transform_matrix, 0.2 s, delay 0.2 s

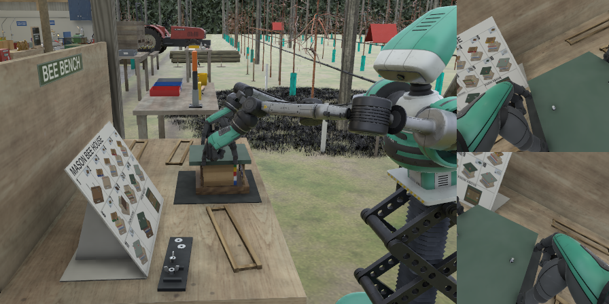R 711 -180 121, 1 25 -97, 100 -1 0, 60, tips 14 -6 123, 15 93 127, 6 43 75, -10 40 66, -21 39 60. L 708 18 121, 1 -24 -97, -100 -5 0, 60, tips 13 6 123, 15 -95 126, 6 -44 74, -10 -40 66, -22 -39 60. Base. Camera 766 1255 547, -7 -95 -30, -100 7 0
right matrix: 0.013 1.000 0.005 0.711 0.968 -0.014 0.250 -0.180 0.250 0.002 -0.968 0.121; gripper: 0.060; thumb: 0.014 -0.006 0.123; index: 0.015 0.093 0.127; middle: 0.006 0.043 0.075; ring: -0.010 0.040 0.066; little: -0.021 0.039 0.060
left matrix: 0.046 -0.999 0.010 0.708 -0.971 -0.047 -0.236 0.018 0.236 0.001 -0.972 0.121; gripper: 0.060; thumb: 0.013 0.006 0.123; index: 0.015 -0.095 0.126; middle: 0.006 -0.044 0.074; ring: -0.010 -0.040 0.066; little: -0.022 -0.039 0.060
base: 0.000 0.000 0.000

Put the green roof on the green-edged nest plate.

right matrix: 0.014 1.000 0.005 0.710 0.967 -0.014 0.253 -0.186 0.253 0.001 -0.968 0.121; thumb: 0.019 -0.007 0.123; index: 0.015 0.094 0.127
left matrix: 0.051 -0.999 0.011 0.707 -0.969 -0.052 -0.240 0.025 0.241 0.001 -0.971 0.120; gripper: 0.063; thumb: 0.020 0.005 0.124; index: 0.015 -0.103 0.124; ring: -0.010 -0.041 0.067; little: -0.021 -0.039 0.060
